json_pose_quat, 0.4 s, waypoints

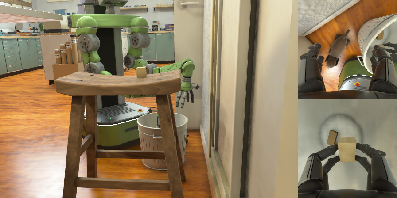R 421 89 195, -3 -6 -100, -81 59 -1, 34, tips 18 -25 146, 18 25 146, -18 25 146, -18 -25 146. L 431 293 331, -7 -2 -100, 28 -96 0, 126, tips 18 74 147, 18 -74 147, -18 -74 147, -18 74 147. Camera 1576 -891 778, -77 59 -24, 62 79 -4
{"right": {"position": [0.421, 0.089, 0.195], "rotation": [0.027, 0.455, -0.890, 0.021], "gripper": 0.034, "thumb": [0.018, -0.025, 0.146], "index": [0.018, 0.025, 0.146], "middle": [-0.018, 0.025, 0.146], "ring": [-0.018, -0.025, 0.146]}, "left": {"position": [0.431, 0.293, 0.331], "rotation": [0.006, 0.990, 0.139, -0.036], "gripper": 0.126, "thumb": [0.018, 0.074, 0.147], "index": [0.018, -0.074, 0.147], "middle": [-0.018, -0.074, 0.147], "ring": [-0.018, 0.074, 0.147]}}

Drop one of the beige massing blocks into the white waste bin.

{"right": {"position": [0.421, 0.089, 0.091], "rotation": [0.023, 0.454, -0.890, 0.018], "gripper": 0.019, "thumb": [0.018, -0.008, 0.140], "index": [0.018, 0.000, 0.137], "middle": [-0.018, 0.000, 0.137], "ring": [-0.018, 0.000, 0.137]}}
